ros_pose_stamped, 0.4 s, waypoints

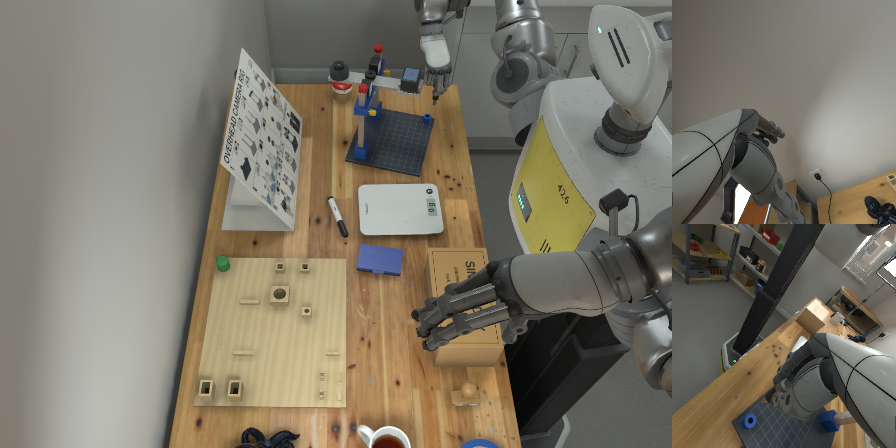R 93 -659 160, -1 1 -100, 0 100 1, 9, tips 16 37 134, 26 62 136, 6 62 135, -11 47 60. L 384 286 659, 49 3 -87, -87 -1 -49, 104, tips 9 10 133, 25 -112 135, 6 -113 135, -11 -113 131. Base. Camera 571 541 1229, -9 -58 -81, -99 16 0
right_pose: {position: {x: 0.0928, y: -0.6585, z: 0.1601}, orientation: {x: 0.000, y: -1.000, z: -0.003, w: 0.007}}
right_gripper: {position: 0.0089}
right_thumb: {thumb_x: 0.0163, thumb_y: 0.0366, thumb_z: 0.1339}
right_index: {index_x: 0.0259, index_y: 0.0619, index_z: 0.1356}
right_middle: {middle_x: 0.0064, middle_y: 0.0615, middle_z: 0.1349}
right_ring: {ring_x: -0.0111, ring_y: 0.0468, ring_z: 0.0601}
left_pose: {position: {x: 0.3839, y: 0.2862, z: 0.6591}, orientation: {x: -0.691, y: 0.677, z: -0.169, w: 0.189}}
left_gripper: {position: 0.1037}
left_thumb: {thumb_x: 0.0088, thumb_y: 0.0100, thumb_z: 0.1331}
left_index: {index_x: 0.0249, index_y: -0.1124, index_z: 0.1348}
left_middle: {middle_x: 0.0065, middle_y: -0.1126, middle_z: 0.1353}
left_ring: {ring_x: -0.0113, ring_y: -0.1132, ring_z: 0.1313}
base: {forward: 0.0000, left: 0.0000, turn_left: 0.000}

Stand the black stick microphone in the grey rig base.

right_pose: {position: {x: 0.0992, y: -0.6798, z: 0.1125}, orientation: {x: -0.061, y: -0.998, z: 0.001, w: 0.005}}
right_gripper: {position: 0.0000}
right_thumb: {thumb_x: 0.0153, thumb_y: 0.0555, thumb_z: 0.1279}
right_index: {index_x: 0.0236, index_y: 0.0515, index_z: 0.1318}
right_middle: {middle_x: 0.0059, middle_y: 0.0533, middle_z: 0.1312}
right_ring: {ring_x: -0.0111, ring_y: 0.0463, ring_z: 0.0602}
left_pose: {position: {x: 0.3841, y: 0.2858, z: 0.6593}, orientation: {x: -0.691, y: 0.677, z: -0.169, w: 0.189}}
